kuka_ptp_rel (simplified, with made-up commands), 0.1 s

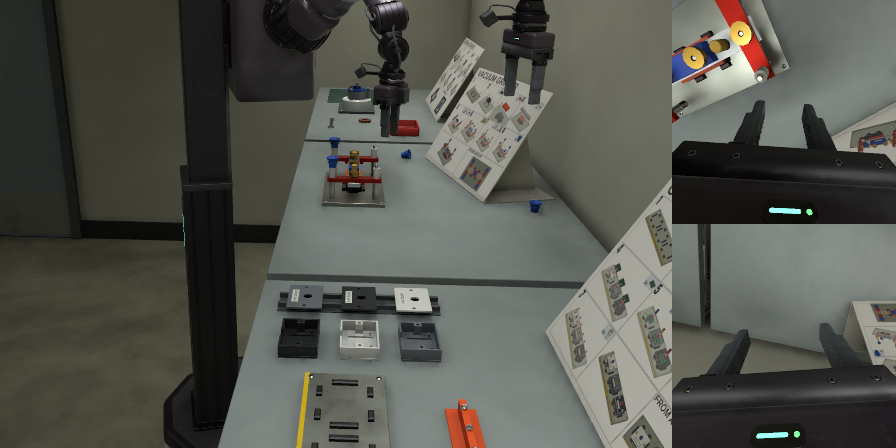R joints 143 48 -138 93 -84 32 -61, 493 -349 1155, 0 0 -100, -7 100 0, 79. L joints 117 27 -123 123 -61 9 138, 372 94 983, 0 0 -100, 70 72 0, 42. Torso joints 785. Base. Camera -189 -1571 1390, 23 91 -36, 97 -24 2

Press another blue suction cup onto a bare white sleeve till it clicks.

L: PTP_REL {A1 -0.01, A2 0.04, A3 -0.01, A4 -0.01, A5 0.00, A6 0.00, A7 -0.05}
